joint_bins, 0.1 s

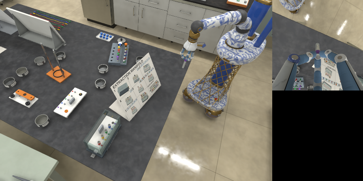R joints -4 52 -41 53 31 83 -40, 643 -136 1061, 1 0 -100, 98 22 1, 10, tips 0 -12 146, 12 6 146, -11 6 146. Torso joints 575. Base. Camera 1639 292 1924, -47 -42 -78, -70 71 4

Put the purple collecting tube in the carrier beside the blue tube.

129 129 128 126 128 129 128 0 128 128 128 128 128 128 128 128 128 128 132 130 127
